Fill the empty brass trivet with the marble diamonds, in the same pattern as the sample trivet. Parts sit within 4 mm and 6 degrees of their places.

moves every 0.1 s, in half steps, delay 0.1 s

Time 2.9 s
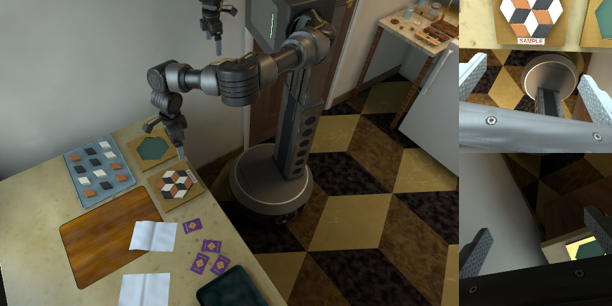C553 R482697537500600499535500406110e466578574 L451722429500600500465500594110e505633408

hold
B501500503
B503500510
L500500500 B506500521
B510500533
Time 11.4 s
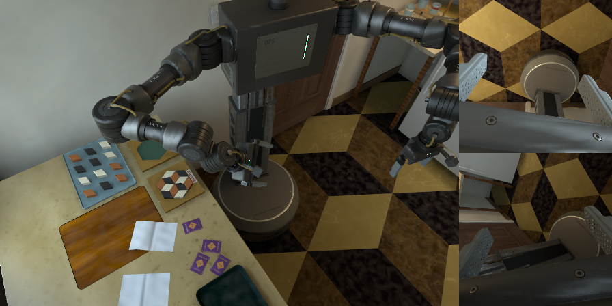C553 R524710395570565531475562426110e422658401 L647728404500600500406500466110e669639457

R328558443557588526500e400518605
R314560455551588527500e409500614
R302566474546586531500e421486612
R287574492544586535500
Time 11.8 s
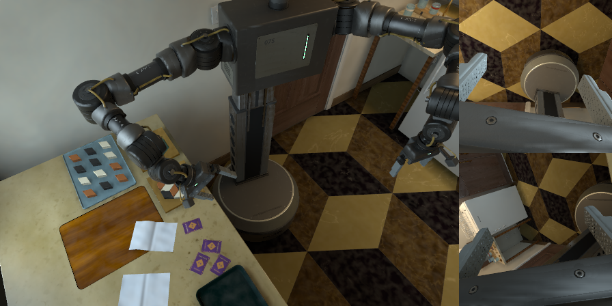C553 R487723385572569512433572485110e401663423 L647728404500600500406500466110e669639457

R276578514541584538500
R273572536538580542500
R274556554534576543500e469440592
R286536570531570541500
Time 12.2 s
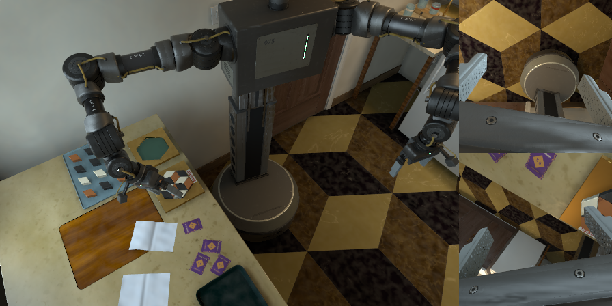C553 R435739391550587496428544554110e388653451 L647728404500600500406500466110e669639457

R297518578525566540500
R319500581521558537500
R333486583519552537500e502436555
R356478576516546533500
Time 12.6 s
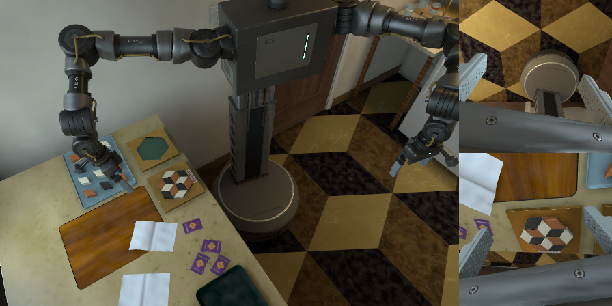C553 R400740406526596494449519584110e386643463 L647728404500600500406500466110e669639457

R377472569512540530500
R400470560508532525500
R422472549507524519500e509462522
R444478536506518515500e508468513
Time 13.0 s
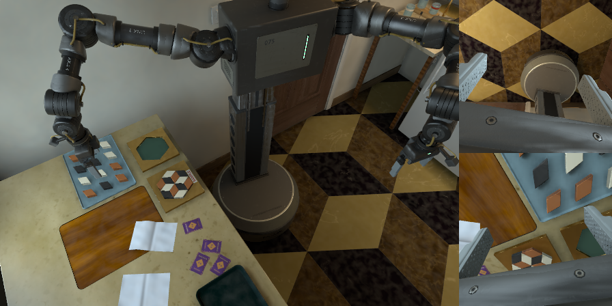C553 R374734422505600498473503596110e388631473 L647728404500600500406500466110e669639457

R464484523505512511500
R484492510
hold
R500500500500500500500
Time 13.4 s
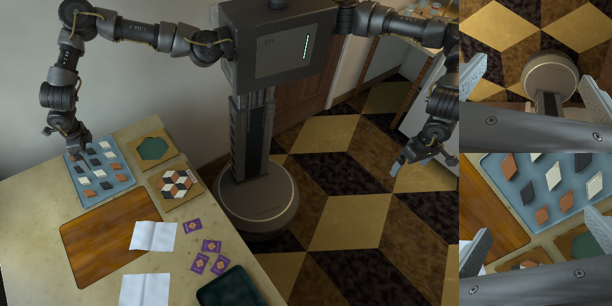C553 R370732425500600500478500598110e389628474 L647728404500600500406500466110e669639457

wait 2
R489508508500500500460
R471520516500500500460
R452534525500500500460
R439548532
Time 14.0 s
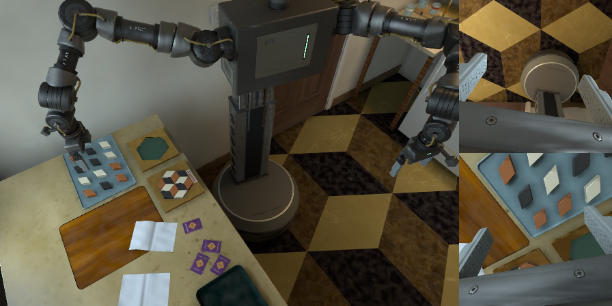C553 R367733427500600500478500598110e389629474 L647728404500600500406500466110e669639457

R430562536
R428570538
R432578537500500502460
R439582534500500502460
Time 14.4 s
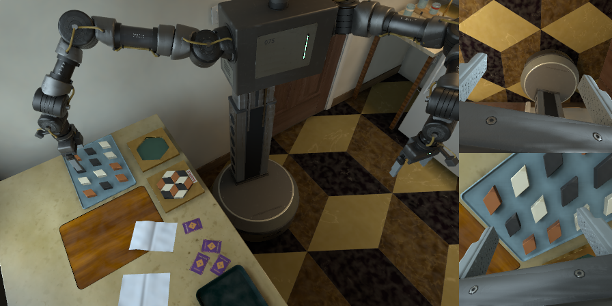C553 R354745434501600500478500598087e387636471 L647728404500600500406500466110e669639457

R450582527500500502471
R461576521
R476560513
R487542508
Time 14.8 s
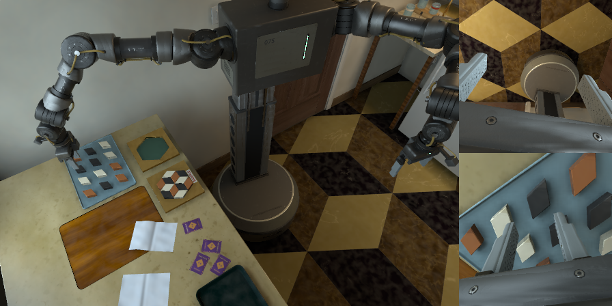C553 R342764440500600500478500598044e386652463 L647728404500600500406500466110e669639457

R495520503
R500506502
hold
hold
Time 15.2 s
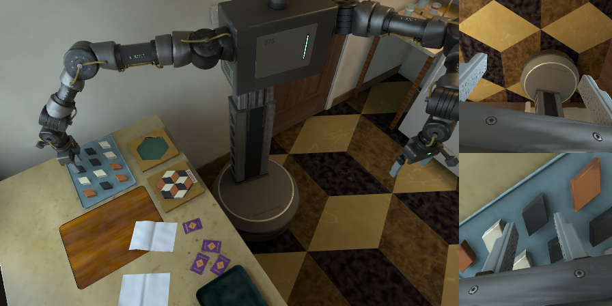C553 R341768441500600500478500598044e386654461 L647728404500600500406500466110e669639457

hold
R498516500
R498530500
R500526498
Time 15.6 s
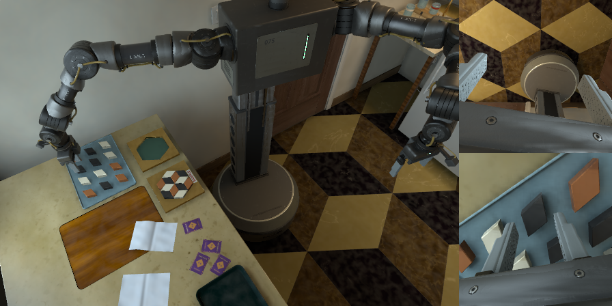C553 R341769441500600500478499598044e386654461 L647728404500600500406500466110e669639457

R500512498
R500504500
hold
R500500502500498500500
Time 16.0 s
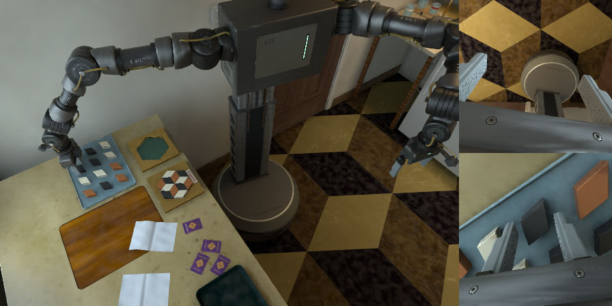C553 R341772441500600500478500598044e386657459 L647728404500600500406500466110e669639457

R500500500500498500474
hold
hold
hold
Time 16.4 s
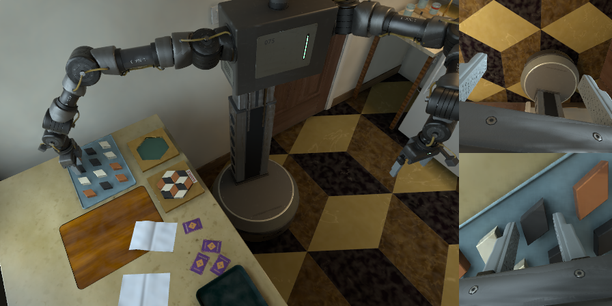C553 R341773441500600500477500597034e386658459 L647728404500600500406500466110e669639457

hold
hold
R500498500
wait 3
R500486502
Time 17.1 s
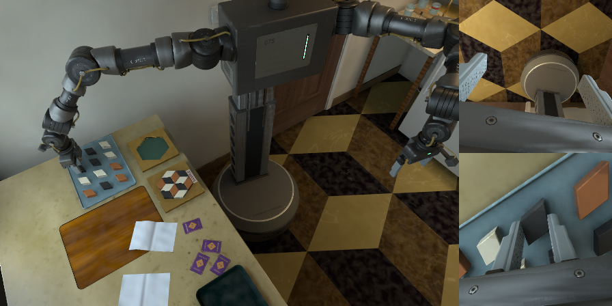C553 R341772441500600500477500597029e386657459 L647728404500600500406500466110e669639457

R504472503
R518466505500504500500
R535470509
R557480514500506498500e495466548
